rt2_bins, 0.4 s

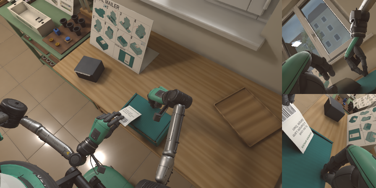R 562 7 85, 1 6 -100, 9 99 6, 0, tips 16 45 123, 24 51 125, 6 49 124, -10 42 58, -22 41 53. L 400 69 131, 88 2 -48, -48 -1 -88, 18, tips 15 -30 124, 24 -63 125, 6 -63 125, -10 -40 66, -22 -39 60. Base. Camera 267 -259 870, 33 39 -86, 65 -75 -9

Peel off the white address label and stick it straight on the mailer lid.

0 128 128 128 128 128 128 255 128 129 128 128 127 128 128 127 127 128 128 127 127 128 127 129 128 127 128 128 128 207 128 128 128 128 128 128 128 128 128 128 128 128 128 128 128 128 128 128
